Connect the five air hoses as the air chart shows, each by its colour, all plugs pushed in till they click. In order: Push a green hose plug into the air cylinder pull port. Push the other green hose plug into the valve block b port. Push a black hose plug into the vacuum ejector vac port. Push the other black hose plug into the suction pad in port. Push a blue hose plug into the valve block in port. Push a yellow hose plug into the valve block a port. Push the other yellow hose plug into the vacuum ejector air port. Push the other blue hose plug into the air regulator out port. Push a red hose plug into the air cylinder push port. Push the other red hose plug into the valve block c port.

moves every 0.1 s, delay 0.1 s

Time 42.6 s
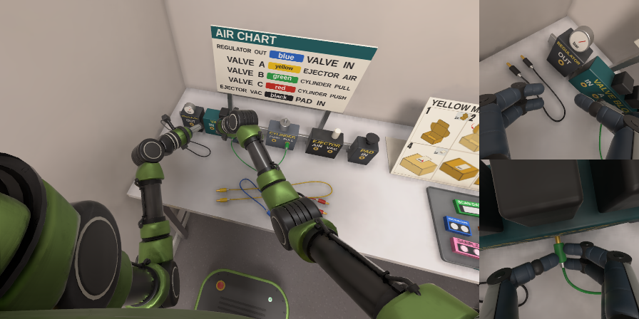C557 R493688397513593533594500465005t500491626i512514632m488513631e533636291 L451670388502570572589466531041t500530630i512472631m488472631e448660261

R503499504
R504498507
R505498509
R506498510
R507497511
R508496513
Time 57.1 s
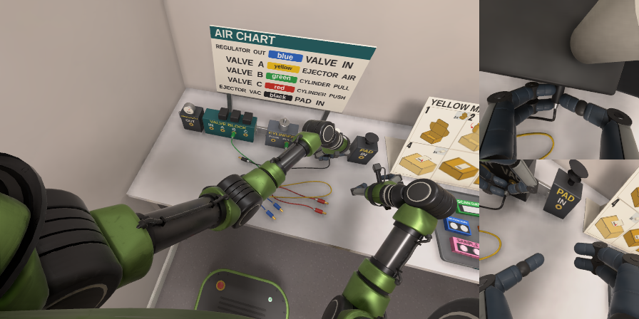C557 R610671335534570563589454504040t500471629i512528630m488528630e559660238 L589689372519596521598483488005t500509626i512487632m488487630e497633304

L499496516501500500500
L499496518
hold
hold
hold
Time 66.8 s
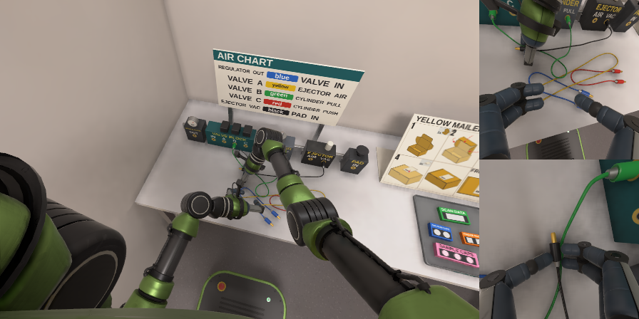C557 R508717374479593530539480590011t500482630i512510632m488509633e543637292 L508690330543574552586485451041t500530629i512472631m488472630e436654230

R501486499i500492498
R501488499i500493498
Ri500499499m500499499
R500495499t500510495i500495496m500492496
R500497499t500518488i500489492m500486492
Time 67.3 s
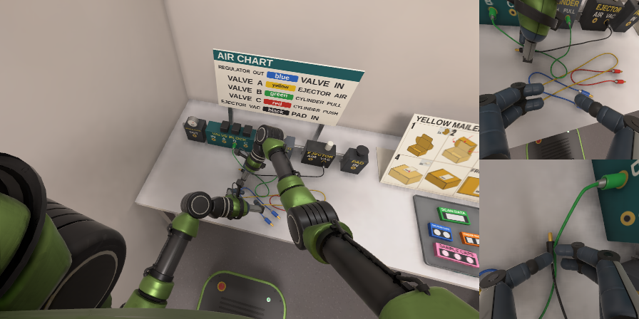C557 R508713374479593530539480590006t500483630i512503631m488509631e543639290 L508690330543574552586485451041t500530629i512472631m488472630e436654230

Rt500504501i500497501m500496501
Rt500500504i500500503m500498503
Rt500499505m500499504
Rt500497502i500511501m500509501
Rt500489501i500518500m500518500
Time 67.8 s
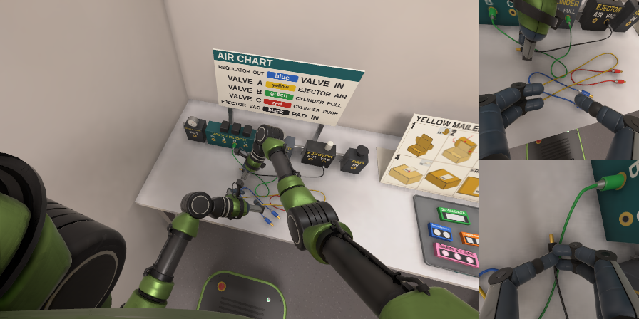C557 R508712374479593530539480590000t500491629i512500631m488501631e543639290 L508690330543574552586485451041t500530629i512472631m488472630e436654230

Rt500482500i500522500m500521499
Rt500483500i500521500m500520500
hold
hold
hold
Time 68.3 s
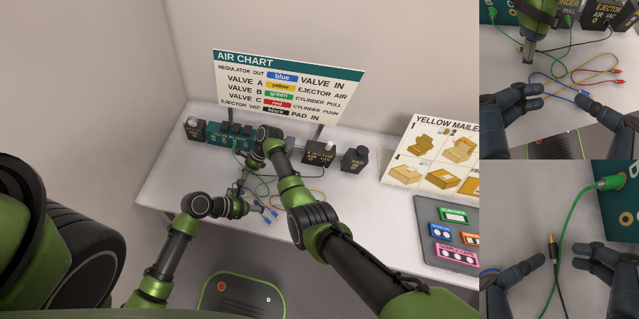C557 R508712374479593530539480590037t500472630i512526631m488526631e543639290 L508690330543574552586485451041t500530629i512472631m488472630e436654230

hold
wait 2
R500504498497502501500
R500508496494504503500
R501512496491506505500
R501513496491507506500
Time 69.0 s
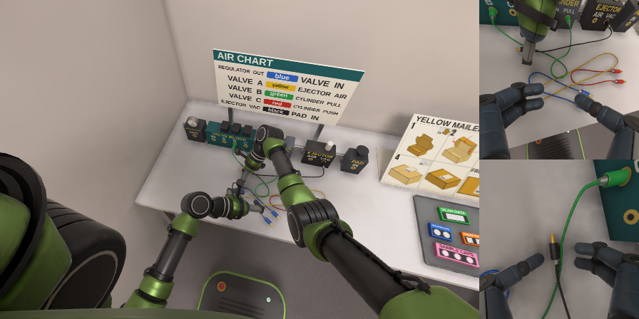C557 R507714374478594527542484589040t500471630i512528631m488528631e543638291 L508690330543574552586485451041t500530629i512472631m488472630e436654230

R501511497492506505500
R500509497494504504500
R500505498
R500504498498501501500
R501503498
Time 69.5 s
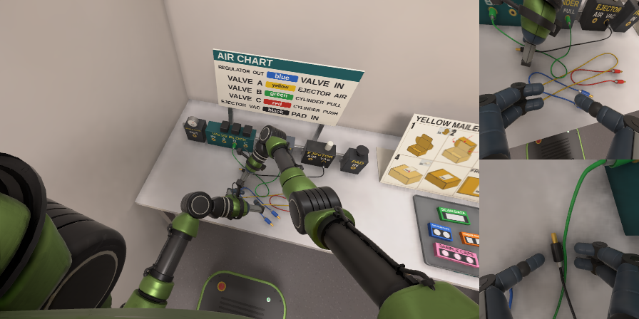C557 R507717373474594520548494587039t500472629i512528631m488528631e544632298 L508690330543573552586485451041t500530629i512472631m488472630e435654230

hold
hold
R501504498t500504501i500495500m500495501
R501506497
Ri500495500
Rt500504501i500495500m500495501
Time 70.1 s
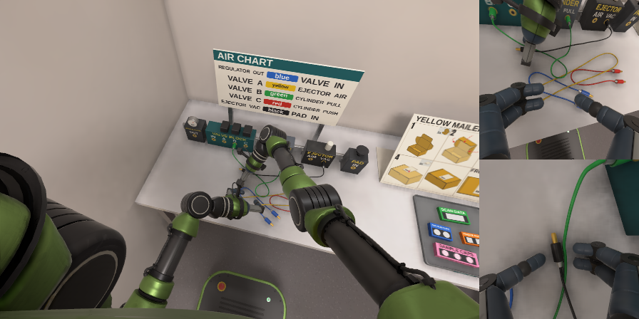C557 R507717374474594520548495587034t500474629i512525631m488525630e544631299 L509690330543573552586485451041t500530629i512472631m488472630e436654230

Rt500504501i500495500m500495501
R501506498t500504501i500495500
Rt500504501i500495500m500496501
Rt500504501i500495500m500496501
Rt500504501i500495500m500496501
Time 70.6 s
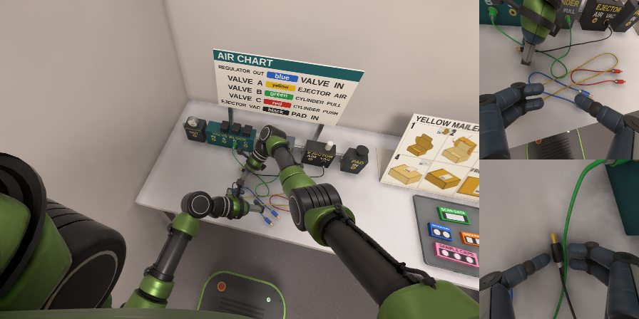C557 R507717374474595520548495587022t500480629i512519631m488520630e544631299 L509690330543573552586485451041t500530629i512472631m488472630e436654230

Rt500504501i500495500m500496501
Rt500504501i500494500m500496501
Rt500498501i500494499
R501502497i500494499m500496501
R501499497i500494499m500496501
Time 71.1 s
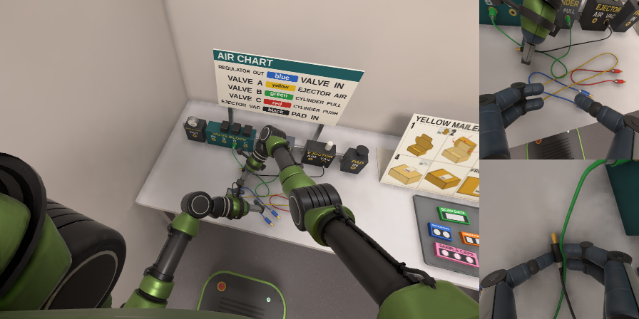C557 R507717374474594520548495587012t500484629i512512631m488516629e544631299 L509690330543573552586485451041t500530629i512472631m488472630e436654230

R500495496i500495500m500496501
R500491496i500495500m500496501
R500488497i500495500m500496500
R500488498i500495500m500495500
R501491498i500495500m500495500
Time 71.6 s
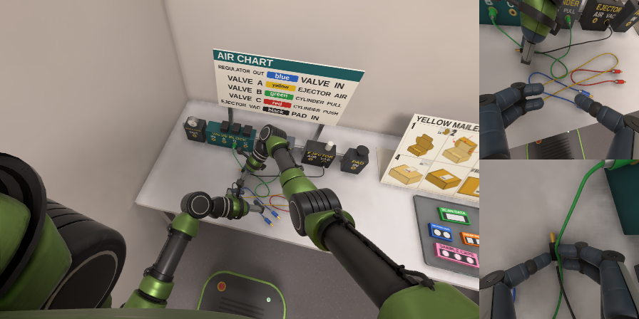C557 R507715373474595520548495587010t500481630i512506631m488510631e544634296 L508690330543574552586485451041t500530629i512472631m488472630e436654230

Ri500495500m500495500
Rm500495500
Rm500495500
Rm500495500
Rt500509495i500493495m500495496
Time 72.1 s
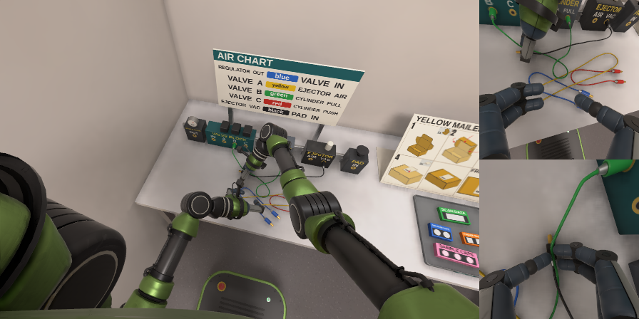C557 R507714373474595520548495587004t500481630i512501631m488503631e544635295 L508690330543574552586485451041t500530629i512472631m488472630e436654230

Rt500518489i500487491m500490492
Rt500523483i500483487m500486488
Rt500519486i500485489m500487491
hold
Rt500515489i500487491
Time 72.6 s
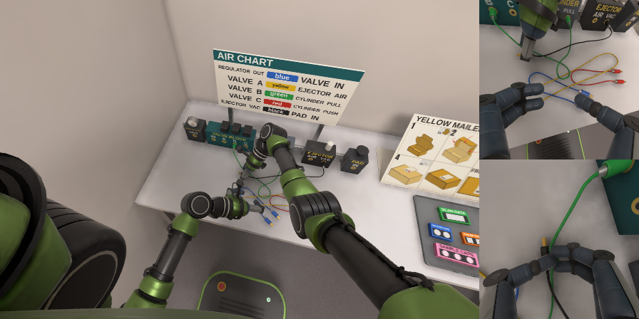C557 R507713373474595520548495587000t500489625i512497628m488498626e544635295 L508690330543574552586485451041t500530629i512472631m488472630e436654230

hold
hold
R501499500
R503500503501501500500
R504500507503501499500
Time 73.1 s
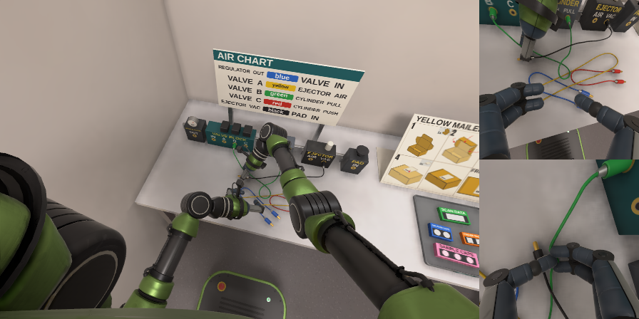C557 R507713373474595520548495587000t500489625i512497628m488498626e544634295 L508690330543574552586485451041t500530629i512472631m488472630e436654230

R506500511505502497500
R507501515507502496500i500488491
R508502518509503495500
R508504518509503496500
R508505516508503496500
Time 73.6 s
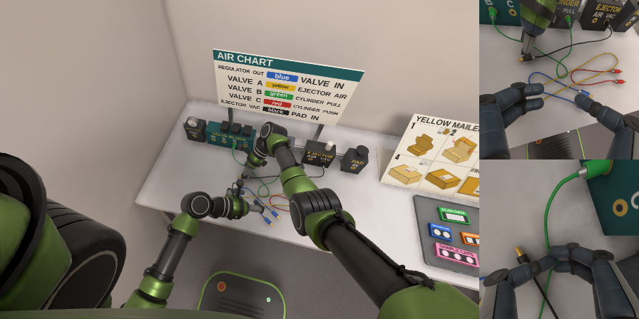C557 R510714378479594528550486585000t500489625i512496628m488498626e544633297 L508690330543574552586485451041t500530629i512472631m488472630e435654230

R506505512506502497500
R505504508t500515489
hold
hold
hold
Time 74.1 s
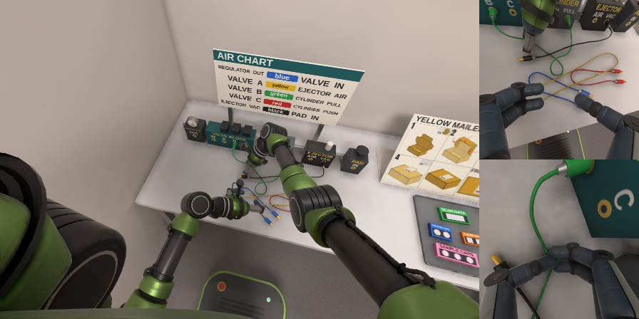C557 R512716383483592534552479583000t500490625i512496628m488498626e544632298 L508690330543574552586485451041t500530629i512472631m488472630e435654230

hold
Rt500515490m500490494
R500499499t500508494i500498496m500499498
Rt500493501i500517501m500515503
Rt500482504i500530503m500527504
Rt500479505i500530503m500527505
Rt500484504i500522502m500522503
Rt500494501i500509500m500510500
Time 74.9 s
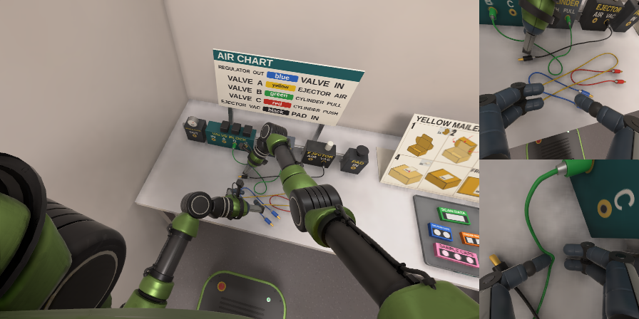C557 R512716383483592534552479583025t500477628i512519630m488518630e544631298 L508690330543574552586485451041t500530629i512472631m488472630e435654230

Rm500504500
R500495498t500498501
R500490497
R498482490503497500500t500499501
R496478481507495501500
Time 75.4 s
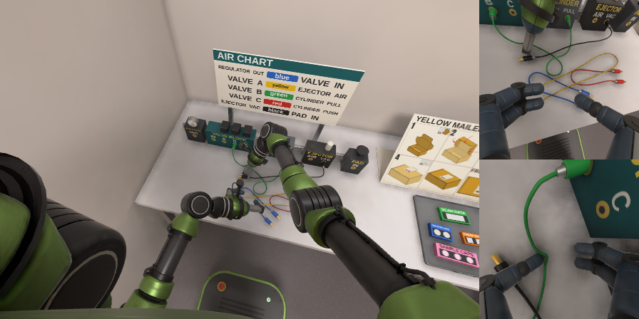C557 R512715383483592534552479583041t500470629i512528631m488528630e544632298 L508690330543574552586485451041t500530629i512472631m488472630e436654230

R494481472511491501500t500501500
R493487466514489501500
R493494463515487501500
R492500463516487501500
R493503467514489501500
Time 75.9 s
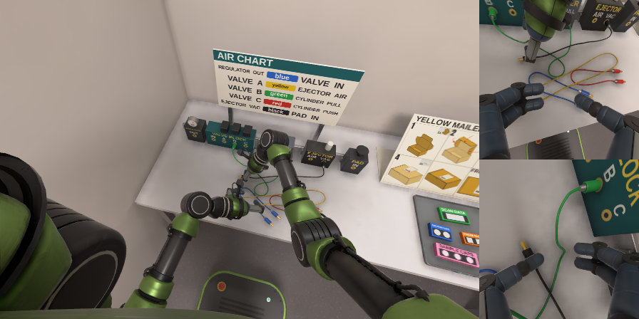C557 R510709375479588542544470585040t500471630i512528631m488528630e546646280 L508690330543573552586485451041t500530629i512472631m488472630e436654230

R494505473512492500500
R496503482508495500500
R498502490504497500500
R499500495
hold
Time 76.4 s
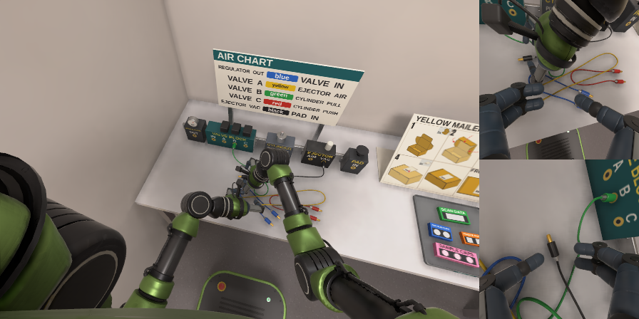C557 R507710365472580553533456583040t500471630i512528631m488528630e547654266 L508690330543574552586485451041t500530629i512472631m488472630e436654230

hold
hold
R500505501493496501500t500505500i500495500m500495500
R500511504486492501500
R500515506480489501500t500505500i500495500m500495500
R499517506478489501500t500505500i500495500m500495500
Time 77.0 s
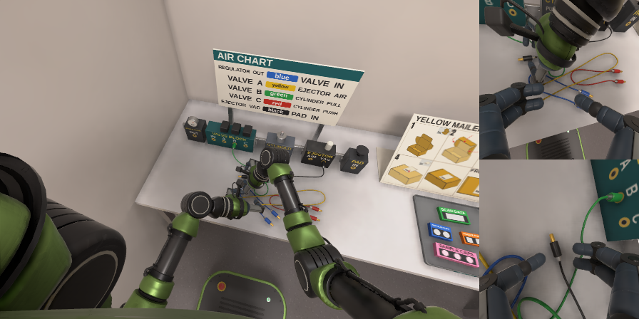C557 R507712365470582548530461587034t500474630i512525631m488525630e547652269 L508690330543573552586485451041t500530629i512472631m488472630e436654230

R500514504481490501500t500505500i500495500m500495500
R500510501485492500500t500505500i500495500m500495500
R501506499491495500500t500505500i500495500m500495500
Rt500504501i500495500m500495500
Rt500504501i500495500m500495500
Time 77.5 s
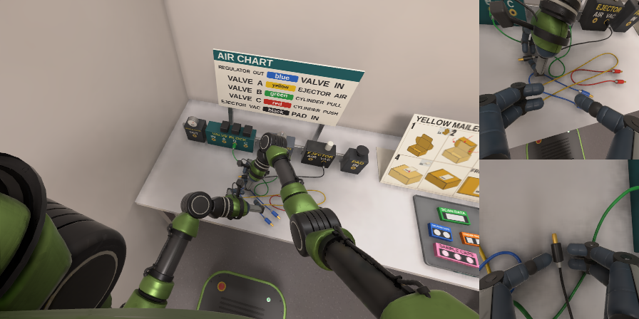C557 R506717366464590523519483597019t500482628i512518631m488518630e545641288 L509690330543574552586485451041t500530629i512472631m488472630e436654230

R501503499t500503501i500495500m500495500
Rt500503501i500495500m500495500
Rt500504501i500495500
Rt500499501i500499500m500500501
R500502497t500507496i500494496m500495498
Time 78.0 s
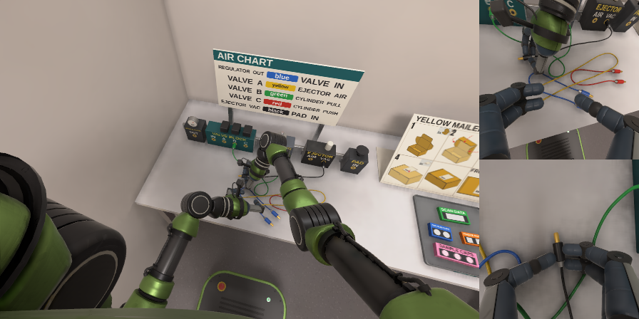C557 R507717366464591522518484597008t500488629i512513631m488513630e545640290 L508690330543574552586485451041t500530629i512472631m488472630e436654230

R500498498t500514489i500487491m500488493
R502491497t500520484i500482488m500484490
R506482497502503500500m500483490
R513473496505507500500t500514490i500484490m500485492
R525468493510514500500t500511493i500486492m500488493
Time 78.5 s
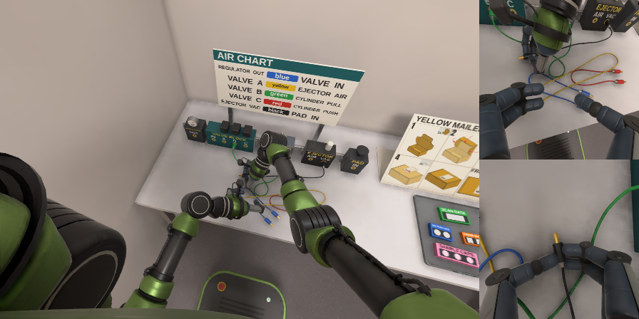C557 R507715366464591522519484597005t500491626i512513631m488513630e545641287 L508690330543574552586485451041t500530629i512472631m488472630e436654230

R537467490514520500500t500512493m500487493
R549470487517525501500t500514490i500484490m500486491
R556475485518528502500t500516489i500482489m500484491
R561480484518530503500t500517488i500482488m500483490
R563485485517532504500
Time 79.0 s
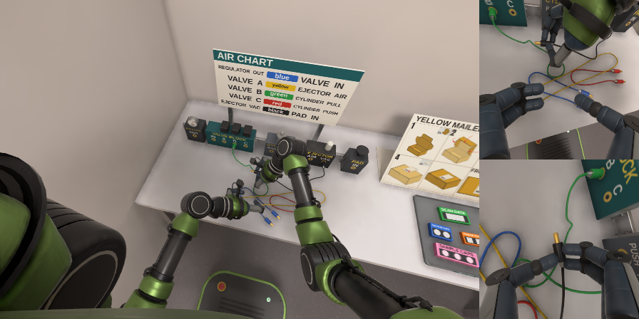C557 R521704363473585545542468585005t500491626i512513631m488512630e552653267 L508690330543573552586485451041t500530629i512472631m488472630e436654230

R565488485515532505500
R565491486512532506500
R566493486509532507500t500516489i500482489m500484490
R567494487506532509500
R568496487503531511500t500517488i500481488
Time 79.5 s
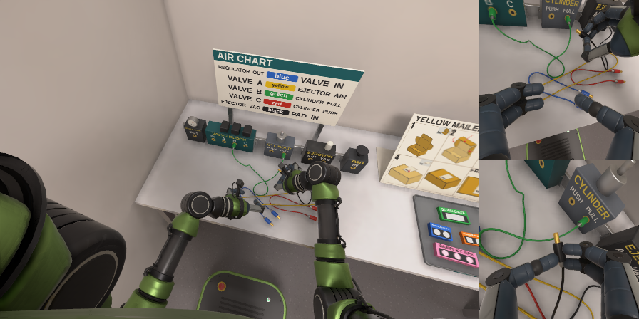C557 R547699358492573568575459552005t500491626i512513631m488512631e556659244 L508690330543573552586485451041t500530629i512472631m488472630e435654230

R568497488501530513500t500516489i500482489
R568498488498529516500
R567499489497528518500t500513492i500485491m500486492
R568500490496526521500t500512493i500486491m500488493
R568501492496524523500t500513492i500485491m500487492
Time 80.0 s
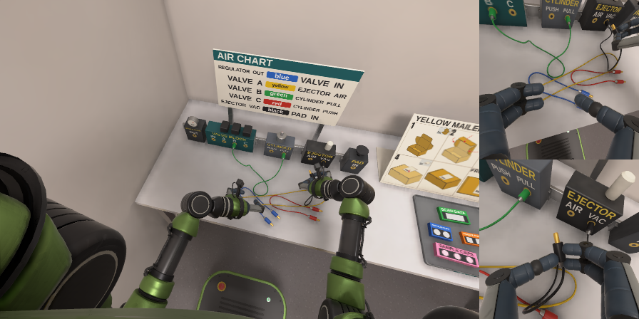C557 R571698354506572569594473520005t500491626i512513632m488512631e557660238 L508690330543574552586485451041t500530629i512472631m488472630e435654230

R568503493496522526500t500512493i500486491m500488493
R568505496497520528500
R567509500499518530500
R564513506500516529500
R553517513501513525500
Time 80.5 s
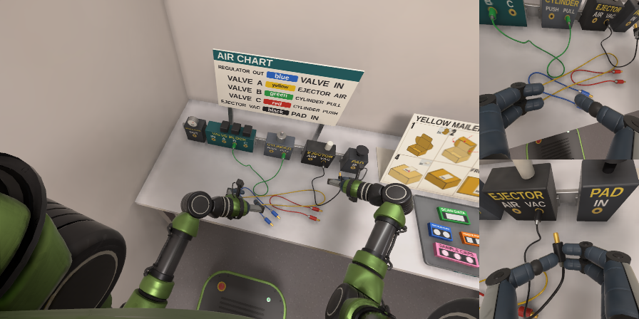C557 R600700351499577563599511488005t500490626i512513632m488512631e565658246 L508690330543574552586485451041t500530629i512472631m488472630e435654230

R539519518501510519500
R524517519500506512500t500513492i500485491m500487492
R513513516t500515490i500484489m500485491
R506507510t500516488i500482488m500484490
hold
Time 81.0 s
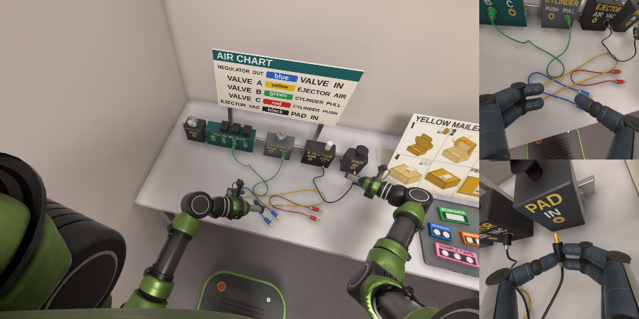C557 R615707357487575565590536476005t500491626i512513632m488512631e579653257 L508690330543574552586485451041t500530629i512472631m488472630e435654230

Rt500513492i500485491m500487492
Rt500512493i500486491m500488493
R499500500
hold
hold
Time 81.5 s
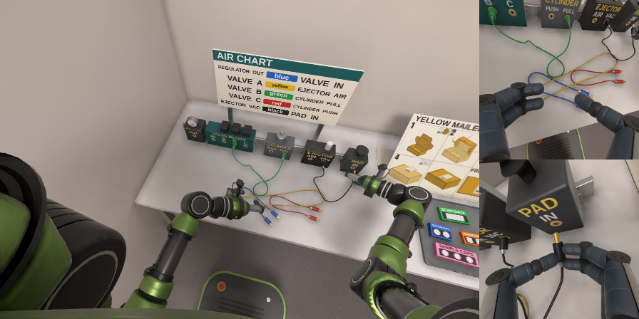C557 R616708359487575565590536476005t500491626i512513632m488512631e580653258 L508690330543574552586485451041t500530629i512472631m488472630e435654230

R500498501493500502500
R500497503485499504500
R500496505478499505500
R500496506476498506500
R500496506479498505500t500513492i500485491m500487492
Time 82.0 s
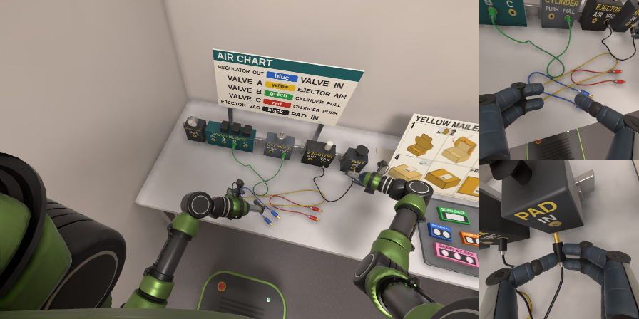C557 R616708360484582555589536472005t500491626i512513632m488512631e583651262 L508690330543574552586485451041t500530629i512472631m488472630e435654230

R501496506483499504500t500512493i500486492m500488493
R500497505
R500498505i500486491
R500498505
R500499504
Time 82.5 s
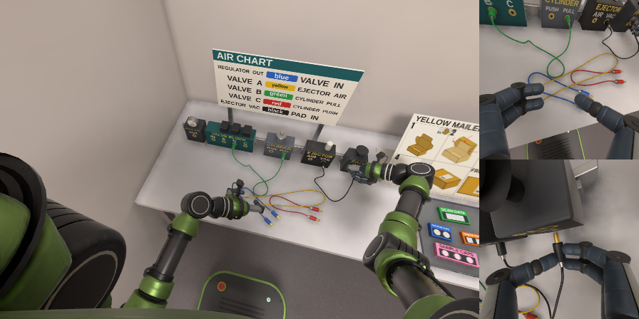C557 R616707362479591537588534466005t500491626i512513632m488512631e588645271 L508690330543574552586485451041t500530629i512472631m488472630e435654230

R501499504
R501500503500500500500
R500500503
R500500502
Rt500514491i500484490m500486492
